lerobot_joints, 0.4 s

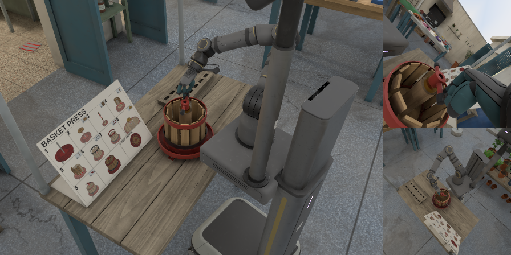R joints 82 54 81 120 -1 55 -95, 373 61 217, -1 27 -96, -4 96 27, 0, tips 17 37 67, 15 39 104, 5 37 62. Torso joints 590. Base. Camera -390 820 1108, 49 -52 -70, -73 -69 0
{"j1.pos": 82.1, "j2.pos": 54.3, "j3.pos": 81.4, "j4.pos": 120.5, "j5.pos": -1.5, "j6.pos": 54.8, "j7.pos": -94.5, "grip.pos": 0, "thumb_x.pos": 17.5, "thumb_y.pos": 36.9, "thumb_z.pos": 67.4, "index_x.pos": 14.6, "index_y.pos": 38.9, "index_z.pos": 104.1, "middle_x.pos": 5.0, "middle_y.pos": 36.9, "middle_z.pos": 62.4, "t1.pos": 589.6, "forward.pos": 0.0, "left.pos": 0.0, "turn_left.pos": 0.0}

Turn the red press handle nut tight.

{"j1.pos": 97.4, "j2.pos": 52.2, "j3.pos": 89.6, "j4.pos": 135.3, "j5.pos": -0.4, "j6.pos": 52.4, "j7.pos": -96.1, "grip.pos": 0, "thumb_x.pos": 18.0, "thumb_y.pos": 36.9, "thumb_z.pos": 68.0, "index_x.pos": 14.7, "index_y.pos": 37.5, "index_z.pos": 104.0, "middle_x.pos": 5.0, "middle_y.pos": 36.9, "middle_z.pos": 62.3, "t1.pos": 589.6, "forward.pos": -0.1, "left.pos": -0.1, "turn_left.pos": 0.0}
